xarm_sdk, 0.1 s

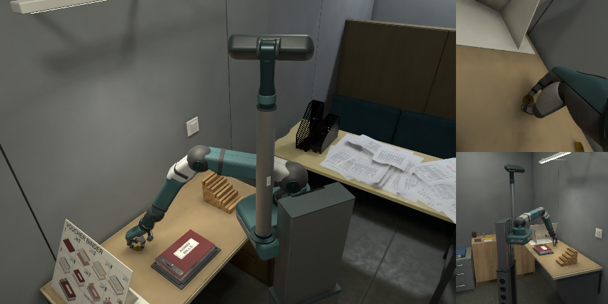R 351 597 21, 0 0 -100, 45 89 0, 9, tips 16 30 124, 15 64 125, 6 44 70. Base. Camera -771 536 1188, 79 -28 -54, -36 -93 -4
arm.set_servo_cartesian([350.6, 597.4, 20.7, 179.9, 0.2, 153.0])
arm.set_gripper_position(78)
arm.move_thumb(15.6, 30.1, 124.0)
arm.move_index(15.3, 63.8, 125.2)
arm.move_middle(6.4, 44.0, 69.9)
base.move(0.0, 0.0, 0.0)

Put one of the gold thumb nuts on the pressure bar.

arm.set_servo_cartesian([350.9, 597.4, 19.8, 180.0, 0.1, 153.1])
arm.set_gripper_position(0)
arm.move_thumb(16.5, 45.4, 119.2)
arm.move_index(17.4, 49.6, 120.1)
arm.move_middle(6.4, 44.0, 66.9)
